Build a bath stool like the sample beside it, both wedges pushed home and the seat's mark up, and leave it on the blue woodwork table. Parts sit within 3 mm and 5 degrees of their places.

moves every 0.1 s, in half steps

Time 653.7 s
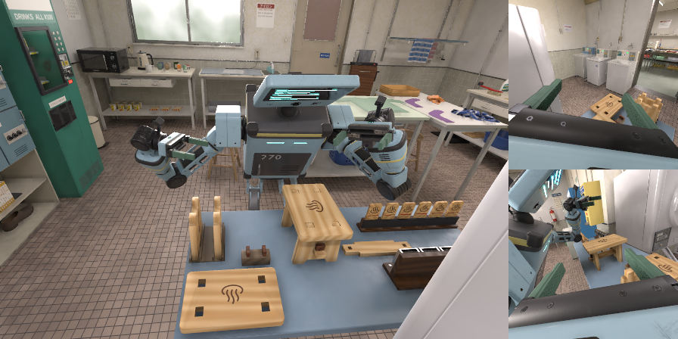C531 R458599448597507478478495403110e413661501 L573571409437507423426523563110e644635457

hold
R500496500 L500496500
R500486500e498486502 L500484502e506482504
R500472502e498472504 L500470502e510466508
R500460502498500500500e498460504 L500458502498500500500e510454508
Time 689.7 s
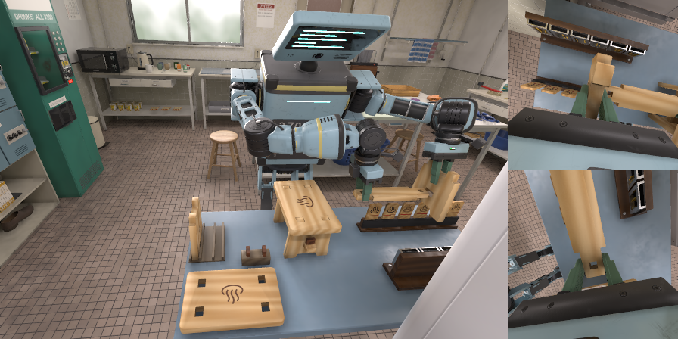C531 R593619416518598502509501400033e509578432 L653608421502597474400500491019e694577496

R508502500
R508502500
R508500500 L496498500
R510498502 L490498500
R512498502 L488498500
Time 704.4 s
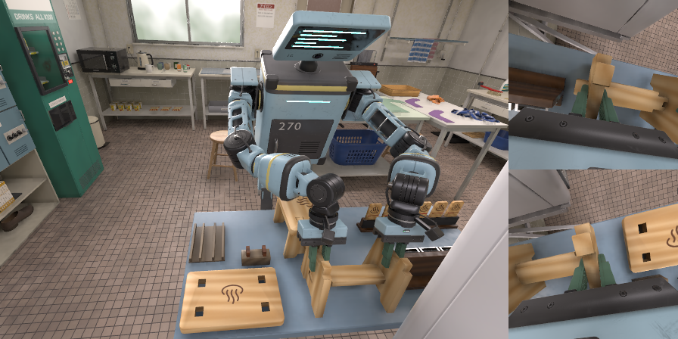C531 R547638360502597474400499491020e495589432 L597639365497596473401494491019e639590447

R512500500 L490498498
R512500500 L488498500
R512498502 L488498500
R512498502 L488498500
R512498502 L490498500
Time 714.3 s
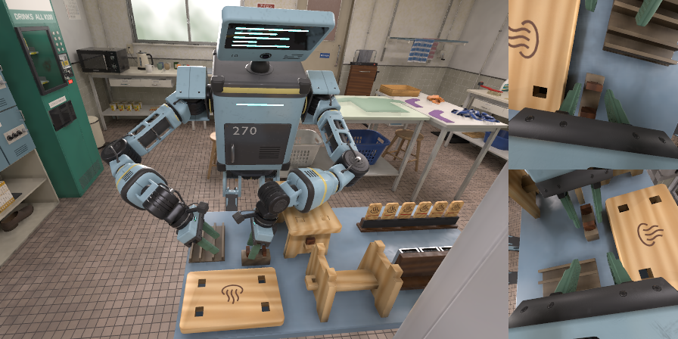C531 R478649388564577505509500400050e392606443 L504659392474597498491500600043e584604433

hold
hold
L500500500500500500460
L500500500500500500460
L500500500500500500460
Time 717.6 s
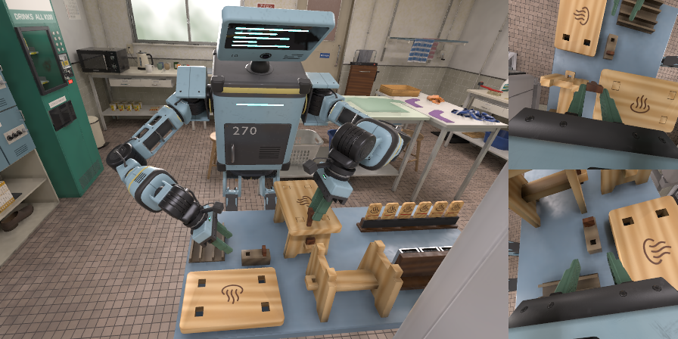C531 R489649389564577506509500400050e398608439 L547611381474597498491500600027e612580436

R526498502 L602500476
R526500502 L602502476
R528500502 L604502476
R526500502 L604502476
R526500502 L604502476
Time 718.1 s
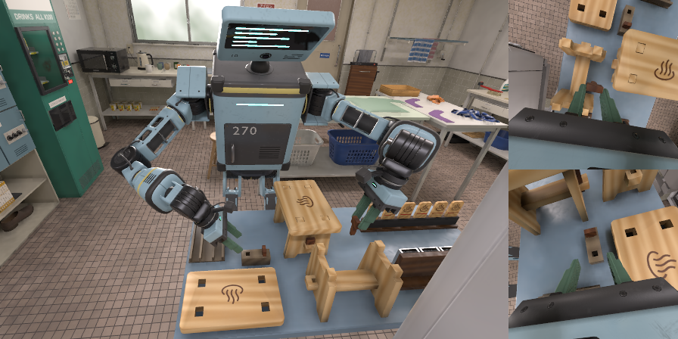C531 R496649389564577506509500400050e402609437 L575611375474597498491500600027e622578443

R526500502 L600506476
R524500502 L596524478
R522500500 L588544480
R518500500 L570568484
R516498502 L550584488
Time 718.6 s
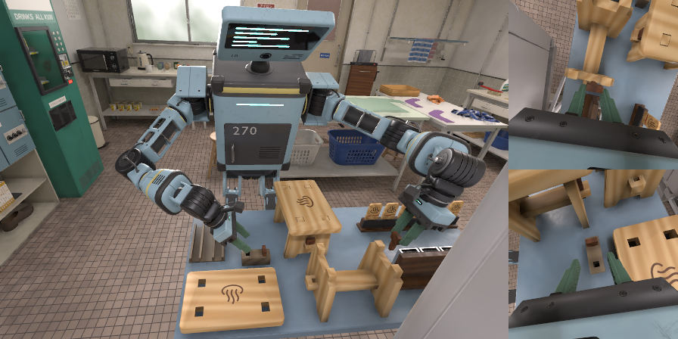C531 R502649390564577506509500400050e407610434 L600620369474596498491500600027e625579445

R512500502 L528592492
R510500500500498500500 L512588496
R508500500 L502570500
R508500500 L500548500
L498522500
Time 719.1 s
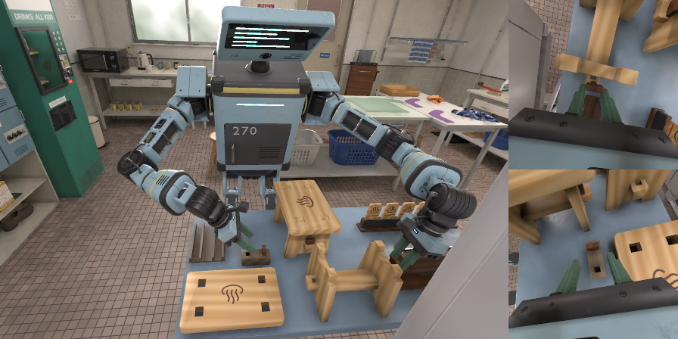C531 R505649390564577507510500401050e409611433 L603641368474597498491500600027e623587446

hold
hold
hold
R512514502500502500497
R524526504
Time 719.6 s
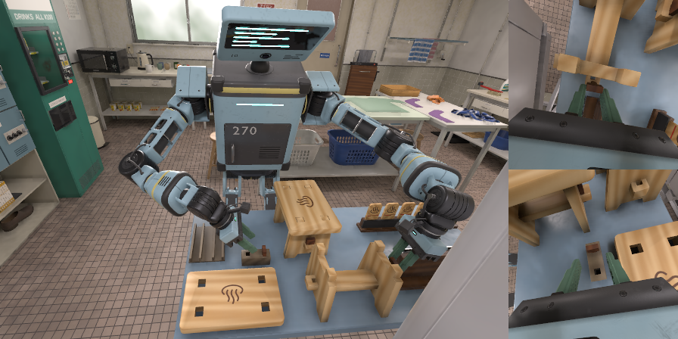C531 R507651390564577506510500400047e409611433 L603641368474597498491500600027e623588446

R530534504
R530532502500502498497
R526528502
R520522502 L500500500
R510512500
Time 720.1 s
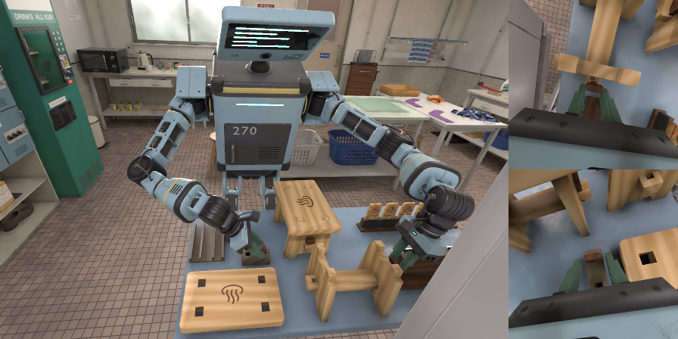C531 R513658391564576506509500400044e415615433 L603641368474597498491500600027e623588446

hold
hold
R500500500500500500460
R500500500500500500460
R500500500500500500460
R500498500500500500472
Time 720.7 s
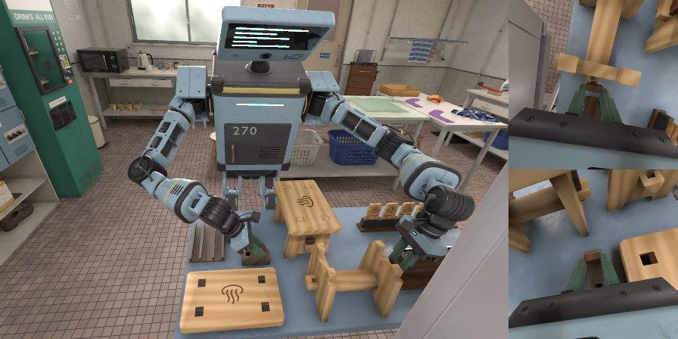C531 R514659391564576506509500400027e416616433 L603641368474597498491500600027e623588446

hold
R500500500
R500498500
R500486500
R500472500
R498464500
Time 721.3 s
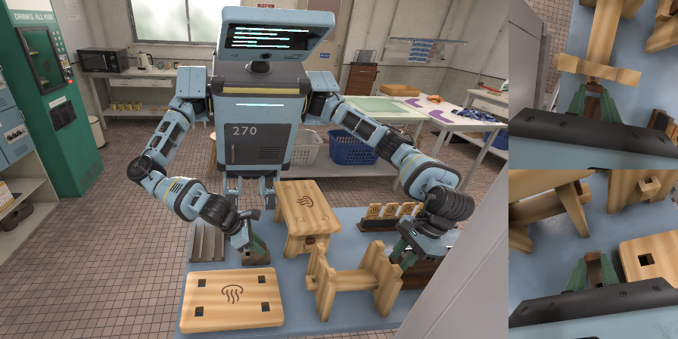C531 R514655391565576506509500400027e415614433 L603641368474597498491500600027e623588446

R498460500
R500464500
R500472500
R500486500
R500494500
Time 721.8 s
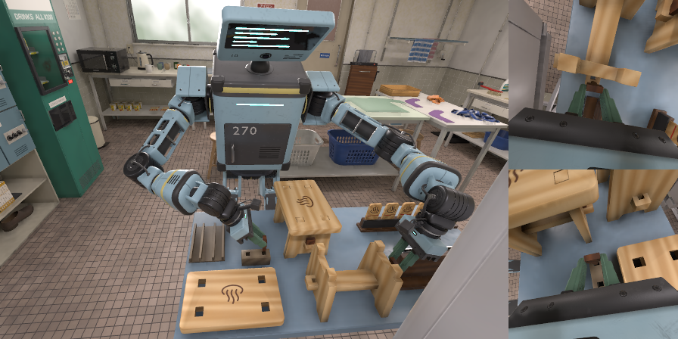C531 R513647391564576506509500400027e414611431 L603641368474597498491500600027e623588446

hold
hold
R512494486
R528486468
R546478448
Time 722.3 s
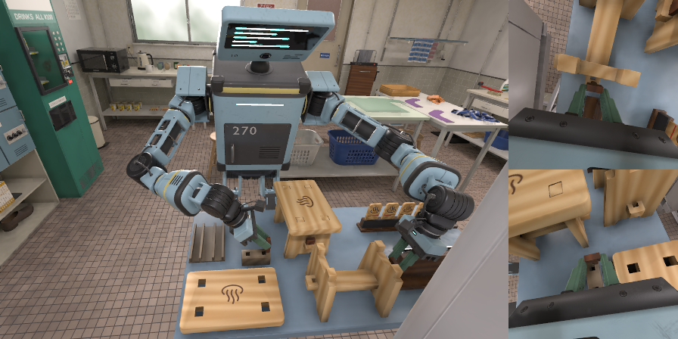C531 R517645386565576506509501400027e418610429 L603641368474597498491500600027e623588446

R560476436498500502500
R570476428
R574480428
R574486432
R568490436
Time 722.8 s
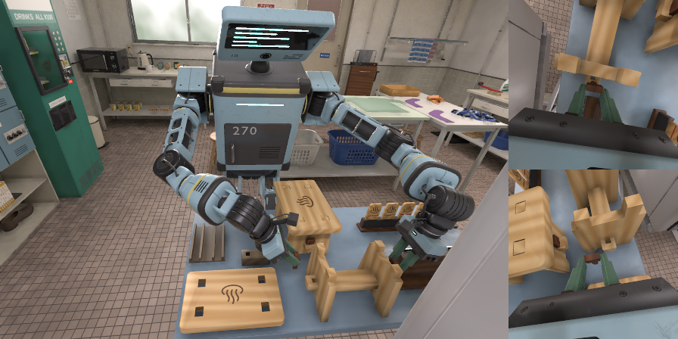C531 R536640368564576507509501400027e443602420 L603641368474597498491500600027e623588446

R552494450
R536496466
R518498482
hold
hold
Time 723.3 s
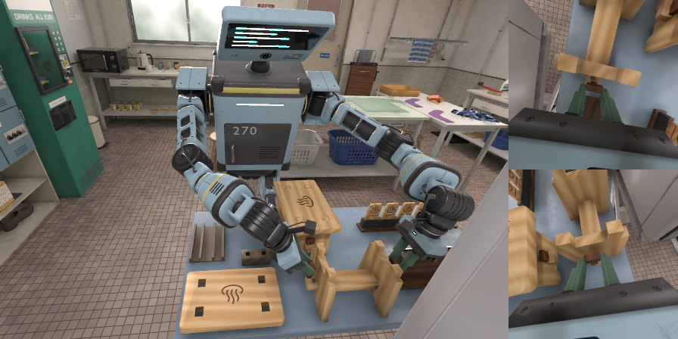C531 R543639362564576506509500400027e459596418 L603641368474597498491500600027e623588446

R500502500
hold
hold
R504502500 L496502500
R508504500 L492502498
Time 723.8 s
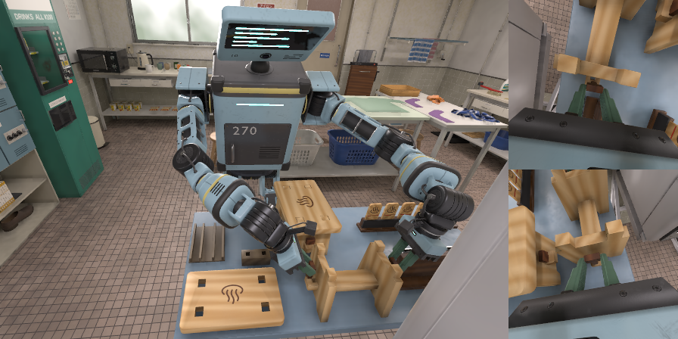C531 R543640362564576506509500400027e459596419 L603642368474597498491500600027e623588446

R510504500 L490504498
R510504498 L490504498
R510504498 L490504498500500502500
R510504500 L492504498
R508508500 L494506500
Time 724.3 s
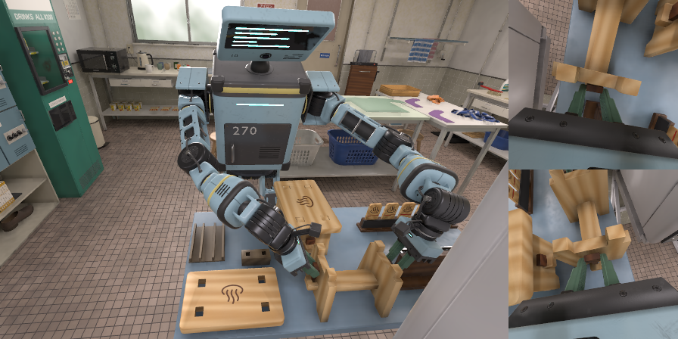C531 R546641362564576506509500400027e463595419 L600643367473596498491500600027e622588446

R508510498 L496510500
R506510500 L500512500
R502510500 L502512500
R500512500 L500510500
R500512500 L500510500
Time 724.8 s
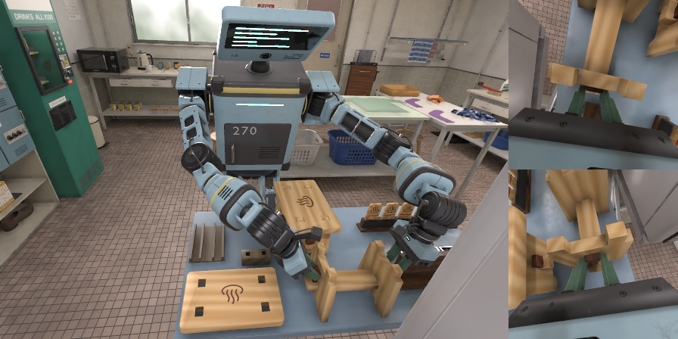C531 R547644362564576506509500400027e465595420 L600646368473596498491500600027e622590446

R500512500 L500510500
R500512500 L500512500
R500512500 L500512500
R500512500 L500510500
R500510500 L500510500
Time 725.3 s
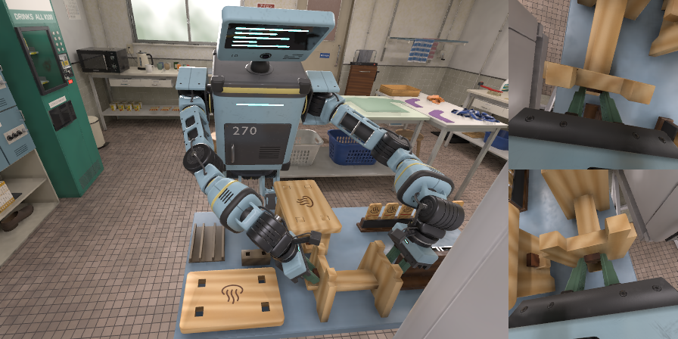C531 R547647362564576506509500400027e466596420 L600648368473596498491500600027e621591446

R500510500 L500510500
R500512500 L500512500
R500512500 L500512500
R500512498 L500510500
R500512500 L500510500
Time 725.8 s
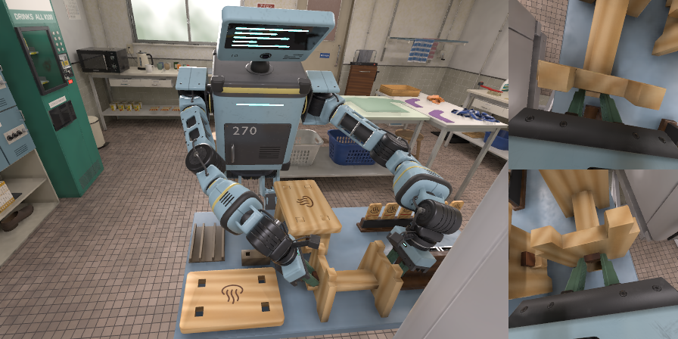C531 R547650362565576506509500400027e468597421 L600651368473596498491500600027e621592445

R500510500 L500508500
hold
hold
R500502498500500500500 L500502498
hold
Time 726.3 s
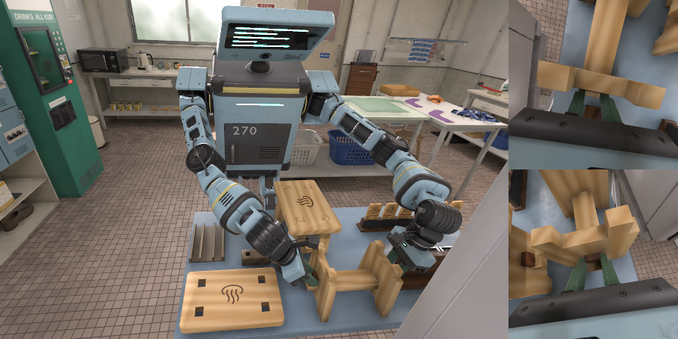C531 R547650362565576506509500400027e468597421 L600651368473596498491500600027e620592445

hold
hold
R500500500500500500500
hold
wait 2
R500500498500500500517 L500500500500500500517
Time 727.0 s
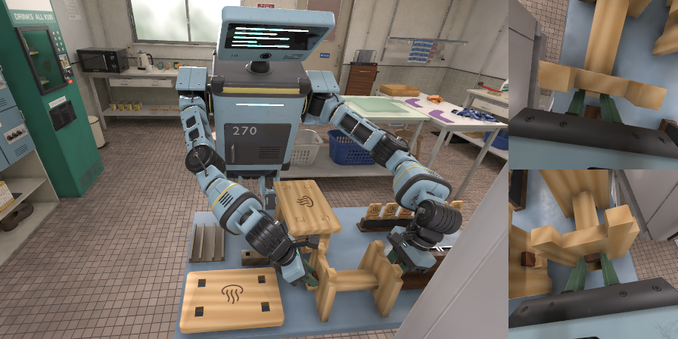C531 R547650362565576506509500400027e468597421 L600651367473596498491500600027e621592445

hold
hold
hold
hold
R496500502 L510492502
R490496502500500502500 L522480502
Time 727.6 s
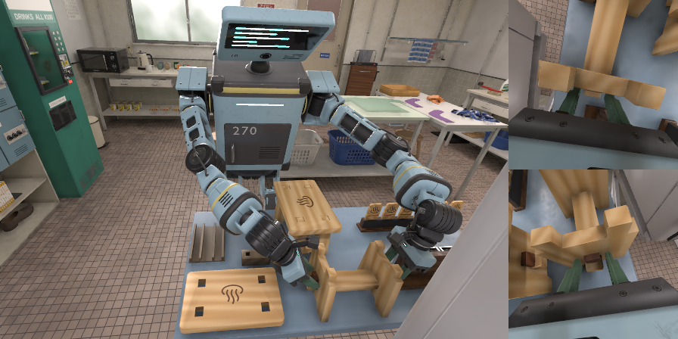C531 R547649361565576506509500400044e467597421 L601651368473596498491500600044e621592446

R478488500 L530460504
R472478498 L532444504
R462480498 L524424502
R456484496500500500503 L506408500
R446496494 L478406498
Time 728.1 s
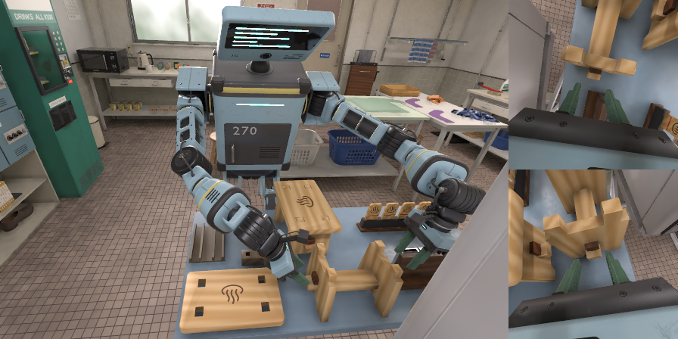C531 R538645361564576506509500400047e456599419 L607633368473596498491500600044e625584446

R440502494500500502503 L450418494500500502500
R434508492 L420446490500500506500
R432508492500500502503 L400476488500500506500
R432510492 L390496488500500506500
R432506492502500500503 L390500488500500508500
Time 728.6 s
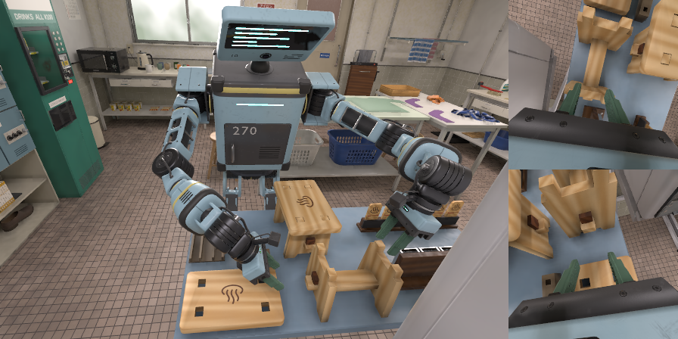C531 R521646359563577505508500400053e442601419 L585621366470595497491500600044e620581441

R432506492 L390502488500500508500
R432508492500500502503 L392502488500500508500
R432510494 L392508488498500508500
R434508494500500502503 L394516488498500506500
R432508492 L394530488500500506500
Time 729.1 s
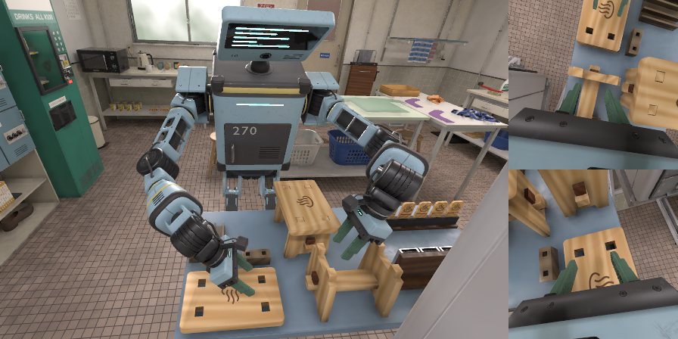C531 R502648357562578505508500400062e430602421 L556623363463593497491500600044e607584434

R432506492500500502503 L398540488500500506500
R432508492 L404550490500500506500
R434508492 L408556490498500504511
R432508492 L414564492498500504500
R434508492500500502504 L418570492500500504519
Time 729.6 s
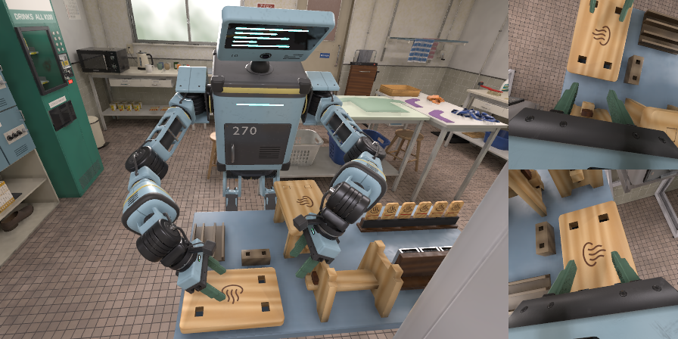C531 R484650355562579505508500400065e420602423 L530637360459591497491499600055e590590429

R442508494 L422570492500500504500
R452506494 L426566492498500504505
R466504496 L440552494
R476502498500500502500 L458538496
R486502500 L478520496
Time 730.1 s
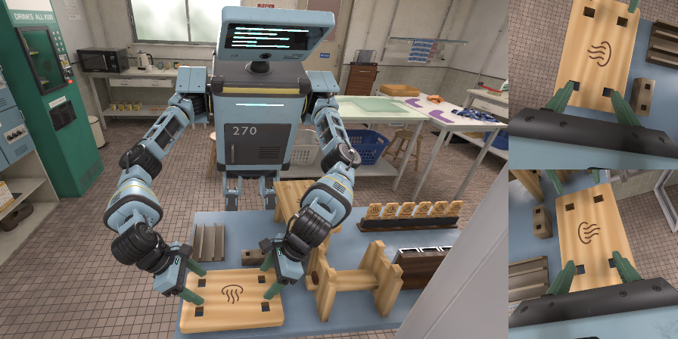C531 R472651354561579505508500400069e416601424 L513652358457590497491499600070e573595428

hold
hold
hold
hold
R502514498500498500500 L502514500
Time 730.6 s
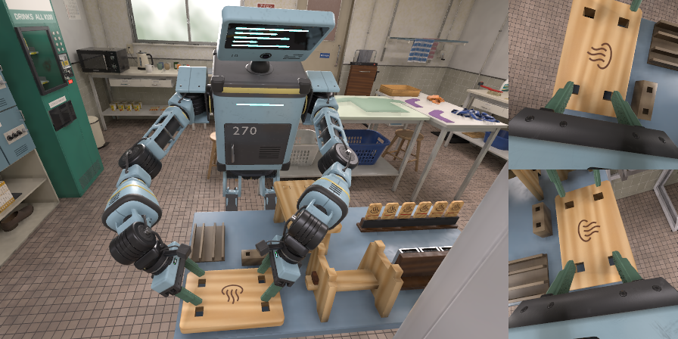C531 R471652354561579505508500400069e416601425 L512653358457590496491500600070e571595428

R504526498500498498500 L504526502500500502500
R504532500 L504530502
R502528500 L504526500
R502524500 L500520500
R500520498 L500518502
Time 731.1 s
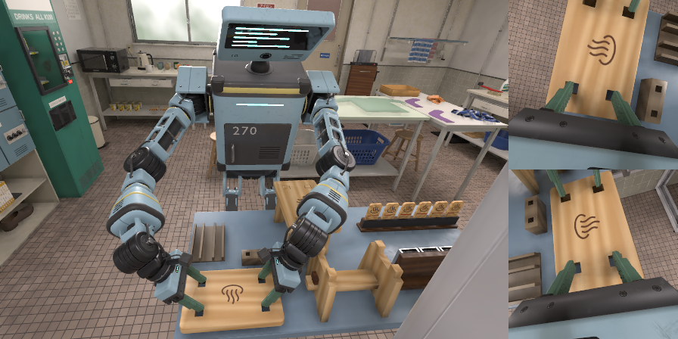C531 R472659354561579506509500400069e420603424 L513660358456590496491500600070e570598429

R500514498 L500516500
R500512500 L500514500
hold
R500504500
R500500500500498500460 L500500500500500500460
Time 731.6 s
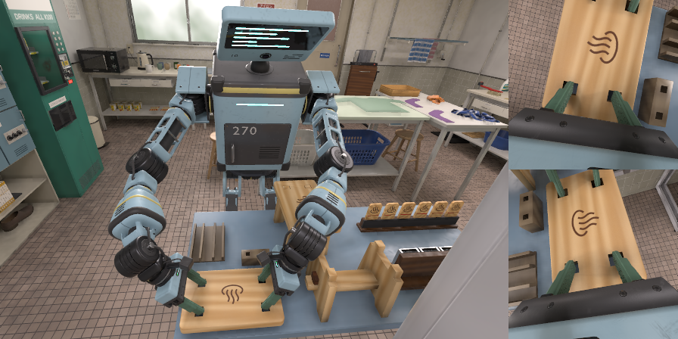C531 R472662354561579506509500400069e421604424 L513662359456590496491500600070e569599429

R500500500500498500460 L500500500500500500460
R502500500500500500460 L500500500500500500460
R502500500500502500460 L500500500500500500490
R500500500500500500490 L500500500500500500490
R500500500500500500490 L498500500500500500490
R500500500500500500490
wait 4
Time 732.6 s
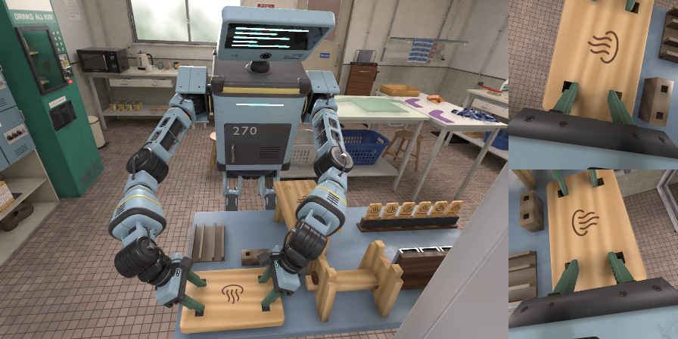C531 R472662354561579506510500400054e421604424 L513662358456590496491500600054e569599429

R500480500 L500480500
R502458500 L500458502
R506436502 L506434502
R512428506 L510426506
R516418508 L516418508
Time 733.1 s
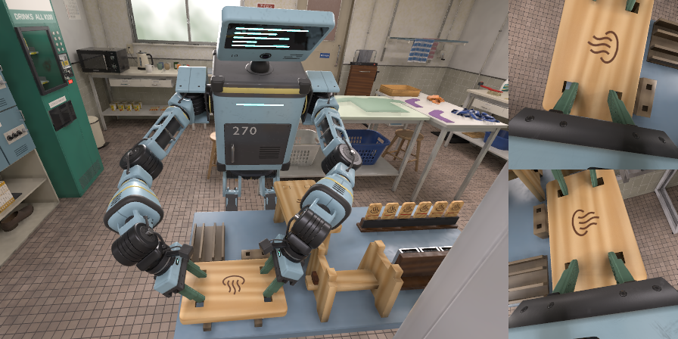C531 R473650354561579506510500400054e416601424 L514650359457590496491500600054e576595428

R520414510 L520412510
R522410512 L522408512
R524412514 L524412514
R536422520 L536420520
R550434526500500498500 L552432526
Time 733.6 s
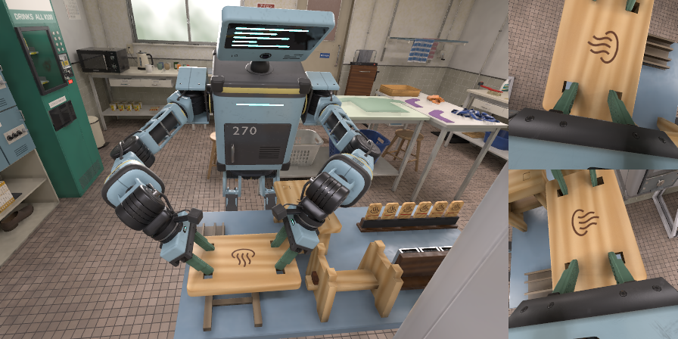C531 R480627358561579506510500400054e412593423 L521627363457590496491500600054e588587428

R566456536 L568456532
R576478540 L578478538
R580494544 L582494542
R582498544 L584498542
R582500544 L584500542
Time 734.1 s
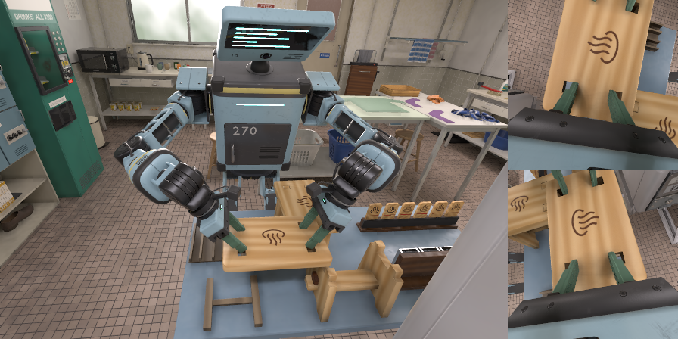C531 R500620368561579505509500400054e417593421 L541621373457590496491500600054e609587436

R582500544 L584502542
R582500544 L584502540
R582500544 L584502540
R582500544 L584500540
R582500544 L586500542
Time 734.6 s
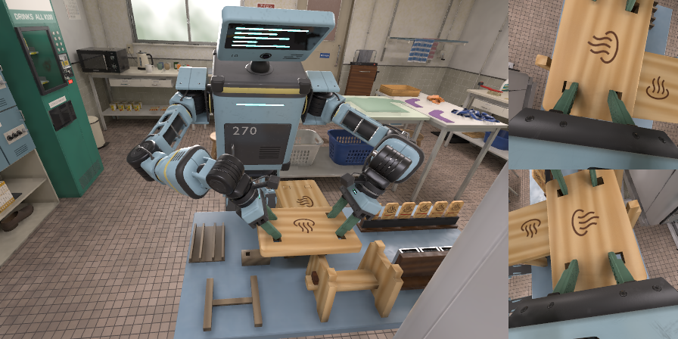C531 R522621379561579505509500400054e427595419 L563621384456590497492500600054e627588450

R582500546 L586500540
R582500544 L586502540
R580500544 L584502540
R576500542 L580502538
R560498534 L566500530
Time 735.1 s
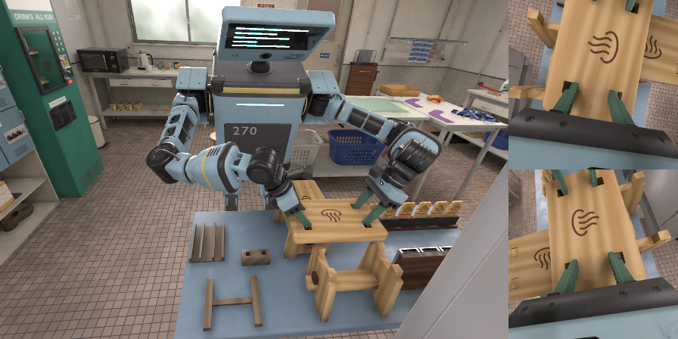C531 R544621390561579505508500400054e442595417 L585621395456590497492500600054e640586466

R542498524 L548500520
R520500512 L526500508
R506500504 L510502500
hold
hold
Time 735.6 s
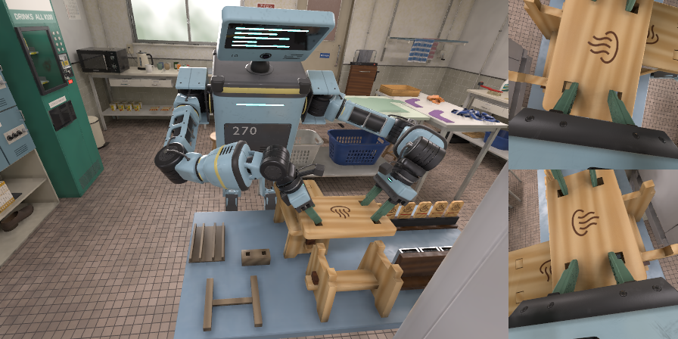C531 R550621393561579505508500400054e447595417 L591621398456590497492500600054e643585471

R500500482 L506502478
R502502460 L508504456
R504502440 L508506436500496500500
R506504426 L510506424
R508502420 L512504420
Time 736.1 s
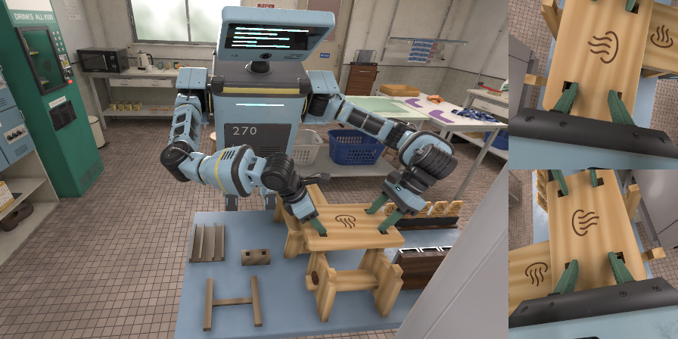C531 R551621382561579506509501400054e452592416 L592622387455590497492499600054e637586461

R508502420 L512504420
R508502424498498500500 L510504426
R506502430 L508504434500496498500
R504506448498498500500 L506508450
R502512468 L504514470
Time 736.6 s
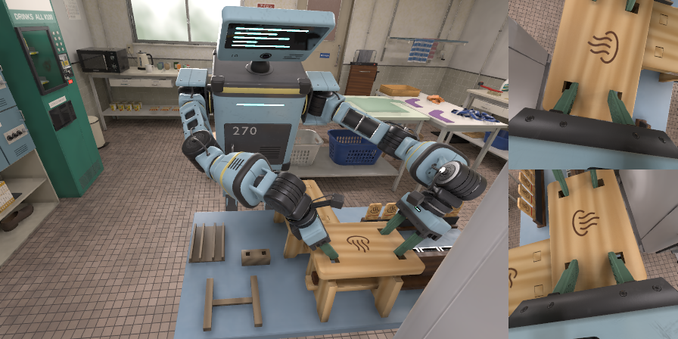C531 R553622364561579507510501401054e469584418 L594623368455589497491499600054e625585447

R500516484 L502516486
R498516494 L502516496
R498516498 L500516500
R498516500 L500518500
R498520500 L500522500
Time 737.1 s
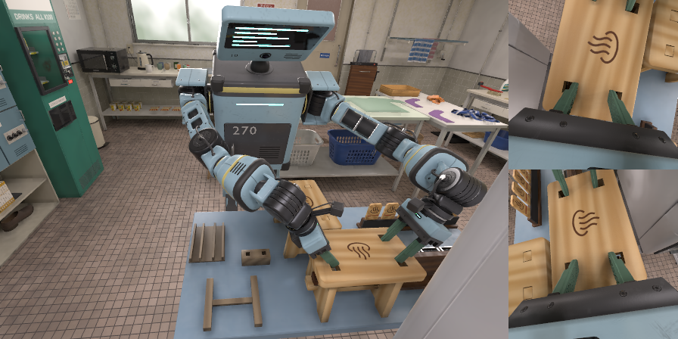C531 R553626362562578507510500401054e472584419 L594626367456590496491500600054e623585445

R500520498 L502522500
L504506498
R498502500
hold
hold
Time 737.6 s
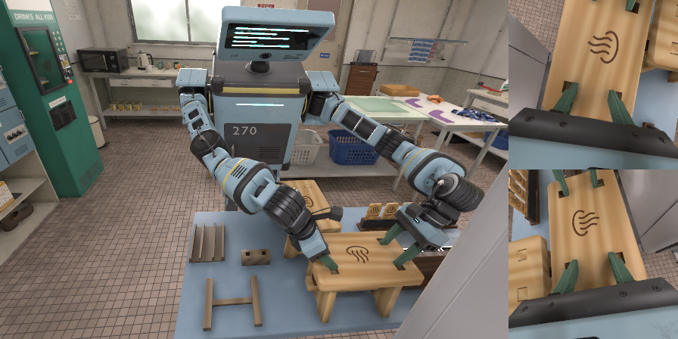C531 R554628362562579507510500401054e473584419 L594629366455589496491500600054e623587445

L502498500500500500500
hold
hold
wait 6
R500502500500500500510 L500500500500500500510
R500502500500500500509 L500500500500500500508
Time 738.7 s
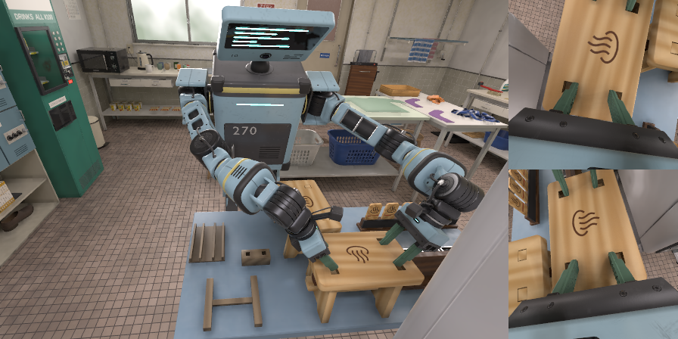C531 R554628362562578507510500401063e473585419 L594629366456589496490500600058e623587445

hold
hold
R500498500 L500498500
R500490500 L500492500502498500500
R500484500 L500486500
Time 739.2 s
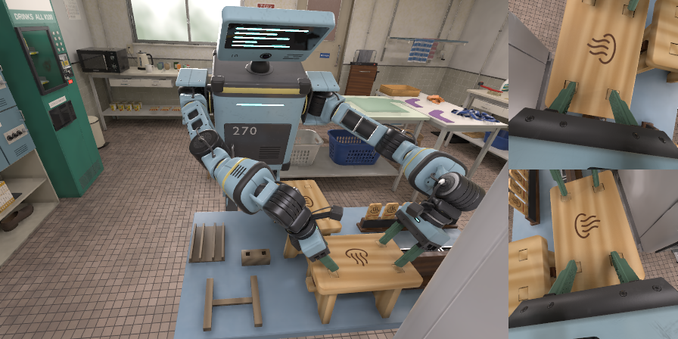C531 R553627362561579507510500401063e472584419 L594628366456589496490499599062e623586445

R502480500 L500484500
R502486500 L500490500
R502492502 L500496500
hold
hold
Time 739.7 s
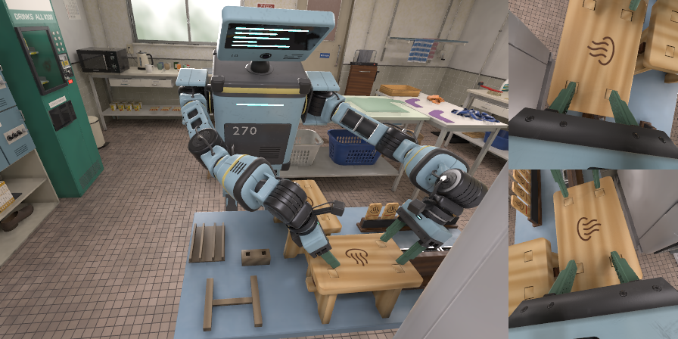C531 R554625362562579507511500401063e472583419 L594626366456589496490499599062e623585445

R500500500500500500467 L500500500500500500467
hold
R500500500
hold
hold
hold
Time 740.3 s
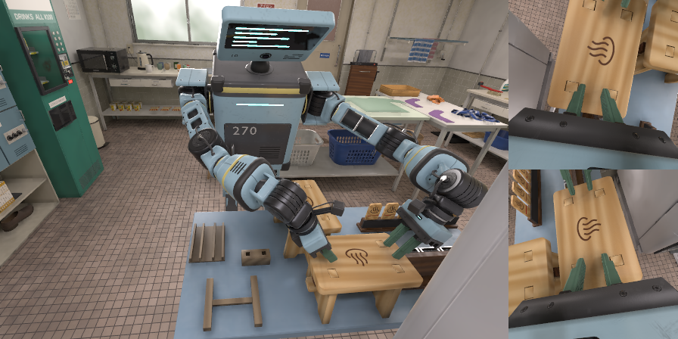C531 R554625362562579507511500401030e472583419 L594626366456589496490499599029e623585445

R500504500 L500502500
R500510500 L500508500
R500514500 L500514500
R500516500 L500518500
R500516500 L500516500
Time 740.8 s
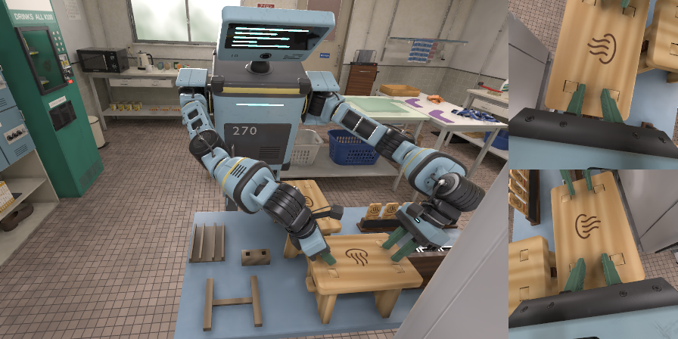C531 R553628362562579507510500401030e472584419 L594629366455589496490499599029e623586445

R500514500 L500514500
R500510500 L500514500
hold
hold
hold
R500494498 L502498500
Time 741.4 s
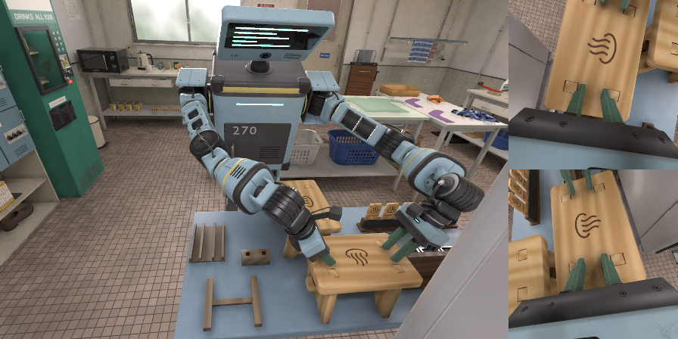C531 R553628362562578507511500401030e472585419 L594629366455589496490500599029e623587445

R496478498500500502507 L504482500502500498508
R484460498 L516462502
R470452498500500502517 L528450504498500500517
R462456498 L536456506
R462460496500498500519 L538460504500500500519
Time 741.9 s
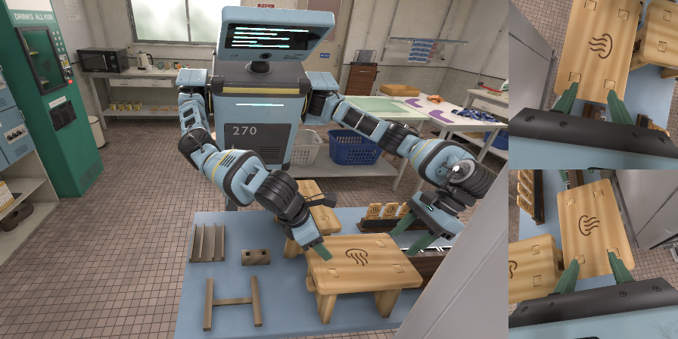C531 R547618361561579507510500401061e465582416 L601620367456590496490500599061e625582446

R460462494 L540462504
R462462494500500500512 L538462504500500500511
R468468498 L532468504
R476478498 L524476502
R488488498 L512488502
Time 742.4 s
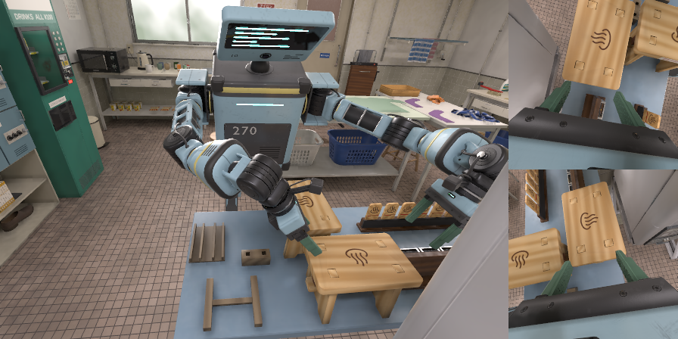C531 R538610360561579506510500401080e456580414 L609611368456590496490500599079e626577446

L504498500
L500502500
hold
hold
hold
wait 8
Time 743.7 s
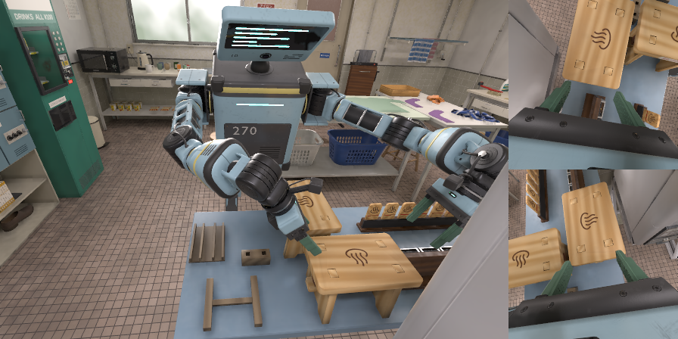C531 R539610360561579507511500401080e456580414 L609611368456590496490500599079e626577446

hold
R498500500
done
